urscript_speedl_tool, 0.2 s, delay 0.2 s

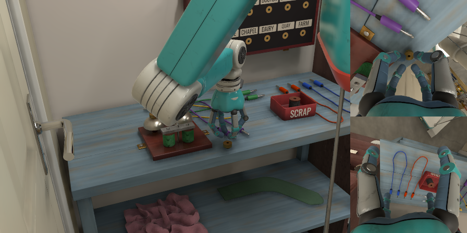R 511 343 961, 0 100 0, -98 0 22, 126, tips 0 -73 123, 72 0 123, 0 72 123, -72 0 123. L 111 480 832, 0 100 -1, 95 0 31, 25, tips 0 22 122, 16 0 120, 0 -17 120, -16 0 120. Base. Camera 1324, -2 45 89, 100 5 0

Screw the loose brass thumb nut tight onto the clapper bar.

speedl(in_tool([0.000, 0.000, 0.000, 0.00, 0.00, 0.00]), a=5) # right
rq_move(0) # right
set_thumb([0.000, 0.000, 0.000]) # right
set_index([0.000, 0.000, 0.000]) # right
set_middle([0.000, 0.000, 0.000]) # right
set_ring([0.000, 0.000, 0.000]) # right
speedl(in_tool([-0.002, -0.003, 0.037, 0.00, 0.00, 0.00]), a=5) # left
rq_move(182) # left
set_thumb([0.000, 0.000, 0.000]) # left
set_index([0.000, 0.000, 0.000]) # left
set_middle([0.000, 0.000, 0.000]) # left
set_ring([0.000, 0.000, 0.000]) # left
set_base([0.000, 0.000, 0.00])
